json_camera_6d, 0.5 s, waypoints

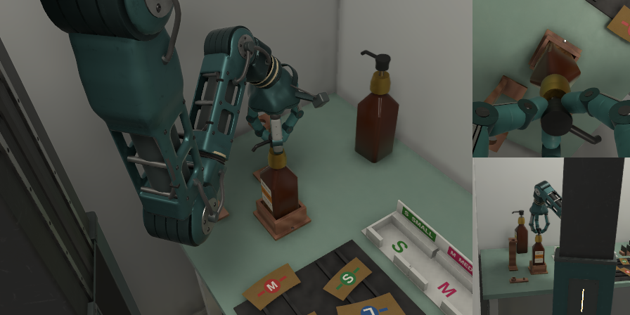R 78 -35 968, 12 72 69, -85 43 -30, 15, tips 0 -12 150, 17 10 150, -14 8 150. Base. Camera 872, -11 -72 -68
{"arm": {"position": [0.078, -0.035, 0.968], "rotation": [0.505, 0.553, -0.662, -0.855, 0.427, -0.296], "gripper": 0.015, "thumb": [0.000, -0.012, 0.150], "index": [0.017, 0.010, 0.150], "middle": [-0.014, 0.008, 0.150]}, "base": [0.000, 0.000, 0.000]}

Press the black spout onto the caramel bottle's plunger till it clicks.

{"arm": {"position": [0.078, -0.038, 0.965], "rotation": [0.504, 0.548, -0.667, -0.856, 0.416, -0.306], "gripper": 0.024, "thumb": [0.000, 0.015, 0.132], "index": [-0.019, -0.011, 0.122], "middle": [0.023, -0.008, 0.122]}, "base": [0.000, 0.000, 0.001]}
